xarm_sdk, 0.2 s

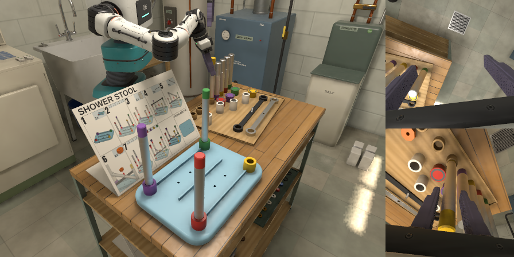R 463 -39 182, 31 13 -94, -38 93 0, 38. L 420 308 340, 0 0 -100, 0 100 0, 128. Base. Camera 552 -1199 618, -13 82 -55, 99 15 0
right.set_servo_cartesian([463.2, -39.1, 182.2, 179.9, 19.7, -157.8])
right.set_gripper_position(253)
left.set_servo_cartesian([420.2, 307.8, 340.4, 180.0, 0.0, -179.9])
left.set_gripper_position(850)
base.move(0.0, 0.0, 0.0)

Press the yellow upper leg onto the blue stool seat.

right.set_servo_cartesian([468.4, -36.6, 165.5, 179.9, 19.9, -157.9])
